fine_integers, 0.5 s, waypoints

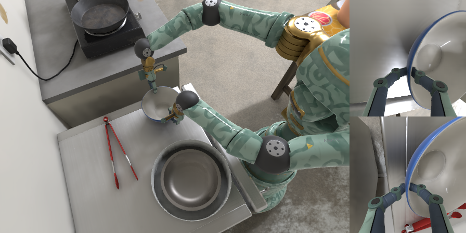R 443 -351 907, 6 31 -95, -9 95 31, 0, tips 0 -6 95, 0 5 96. L 428 -211 908, 19 -31 -93, 9 -94 33, 0, tips 0 6 95, 0 -2 94. Camera 541 127 1570, -16 -45 -88, -91 42 -4
44265,-35124,90656,-1197,30265,4840,0,0,-569,9513,0,455,9599,42807,-21075,90771,27960,1706,2449,0,0,614,9514,0,-166,9446

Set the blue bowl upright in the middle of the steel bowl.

44250,-35010,92800,-1214,30258,4879,0,0,1870,7598,0,-2958,5895,42853,-20883,92861,27959,1718,2454,0,0,-2036,7276,0,2862,6341
